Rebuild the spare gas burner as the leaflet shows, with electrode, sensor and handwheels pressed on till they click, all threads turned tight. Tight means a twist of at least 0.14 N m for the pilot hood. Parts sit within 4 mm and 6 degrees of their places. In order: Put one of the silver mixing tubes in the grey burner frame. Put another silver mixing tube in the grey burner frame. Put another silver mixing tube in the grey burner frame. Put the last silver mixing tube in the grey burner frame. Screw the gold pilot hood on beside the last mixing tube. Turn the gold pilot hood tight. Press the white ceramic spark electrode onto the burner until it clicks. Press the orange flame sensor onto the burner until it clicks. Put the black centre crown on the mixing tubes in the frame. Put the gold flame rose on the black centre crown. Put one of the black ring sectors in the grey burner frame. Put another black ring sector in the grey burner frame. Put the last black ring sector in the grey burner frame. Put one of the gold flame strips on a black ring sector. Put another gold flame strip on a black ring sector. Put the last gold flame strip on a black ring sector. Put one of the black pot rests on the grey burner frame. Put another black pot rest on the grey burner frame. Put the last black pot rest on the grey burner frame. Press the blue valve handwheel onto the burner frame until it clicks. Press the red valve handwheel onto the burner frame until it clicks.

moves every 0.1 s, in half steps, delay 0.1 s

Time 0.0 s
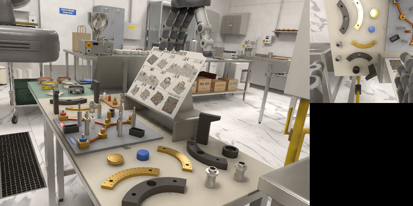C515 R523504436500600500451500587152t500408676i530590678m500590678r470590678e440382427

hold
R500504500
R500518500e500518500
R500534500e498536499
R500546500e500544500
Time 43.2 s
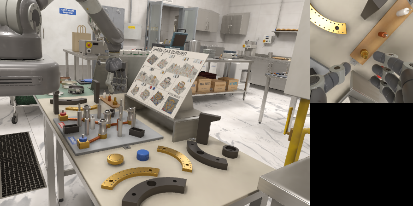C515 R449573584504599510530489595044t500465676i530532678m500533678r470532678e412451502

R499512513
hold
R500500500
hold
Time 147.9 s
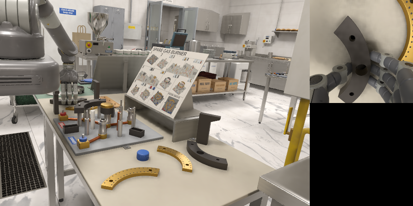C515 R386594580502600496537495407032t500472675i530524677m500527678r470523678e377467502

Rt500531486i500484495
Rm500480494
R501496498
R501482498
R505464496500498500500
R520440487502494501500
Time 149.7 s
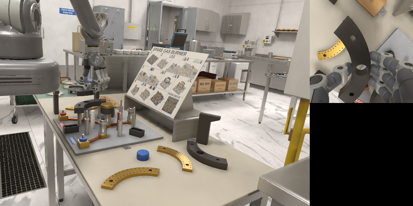C515 R433565546504600499596496473031t500472675i530523678m500527678r470523678e408423481

R580464442500452500500
R580464442500452500500
R583464442499452502500
R583464442497452501500
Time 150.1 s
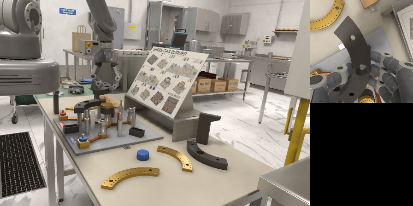C515 R451558533505600501599495511031t500472675i530523678m500527678r470523678e421415471

R580466442498452499500
R581474440500454500500
R581488440499460502500
R569518452499474502500
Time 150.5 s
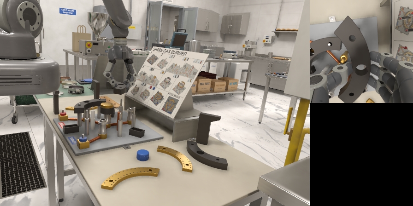C515 R469553520505600503589495546031t500472675i530523678m500527678r470523678e432411461

R551544466499488502500
R525546480
R509532494
R498514499
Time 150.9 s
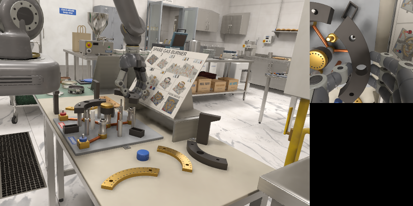C515 R479563513503600502584496554031t500472675i530523678m500527678r470523678e440416464

hold
hold
hold
hold
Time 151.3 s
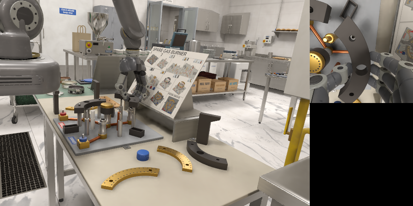C515 R479564514504600503584496554031t500472675i530523678m500527678r470523678e440416464

hold
R501496498500500500500
R499500497
R498502499501500498500
R498504499
R499504497
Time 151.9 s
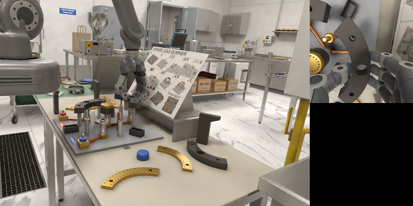C515 R479565514505600503584494554031t500472675i530523678m500527678r470523678e440417465

R499506497
R500506500
R498504499
R498504499
